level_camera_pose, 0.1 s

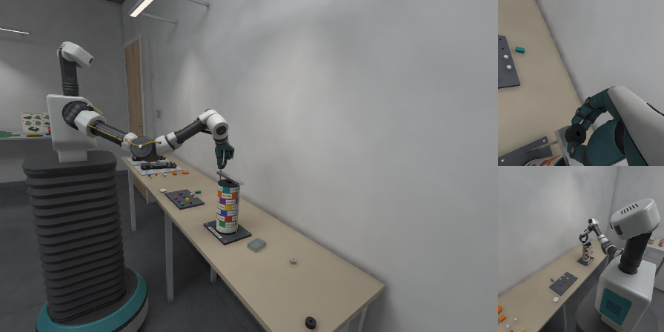R -111 300 1095, 0 100 0, 23 0 97, 21, tips 15 28 124, 24 64 125, 6 64 125, -10 43 56, -22 42 51. Base. Camera 609, 2 26 97, 100 -7 0
R472575524500600500523500597021t500500500i500500500m500500500r500500500l500500500 B500500500

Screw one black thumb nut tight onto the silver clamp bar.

R472575524500600500523500597006t502522493i498489496m500489496r500499500
